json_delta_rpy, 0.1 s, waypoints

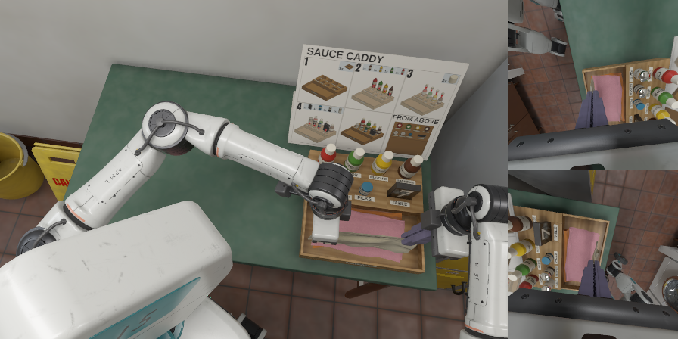R 504 -318 1004, -8 12 -99, -89 -45 2, 2. L 413 -147 1004, 4 -13 -99, 89 45 -2, 2. Base. Camera 144 -129 1838, 33 21 -92, 57 -82 1

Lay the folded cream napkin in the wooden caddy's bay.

{"right": {"position": {"x": 2.9, "y": -14.2, "z": -3.1}, "rotation": {"roll": 0.6, "pitch": -1.1, "yaw": -1.8}, "grip": 0.03}, "left": {"position": {"x": 4.8, "y": -14.2, "z": -3.5}, "rotation": {"roll": -0.4, "pitch": -1.4, "yaw": -1.8}, "grip": 0.02}, "base": {"forward": 0.3, "left": -0.1, "turn_left": 0.0}}
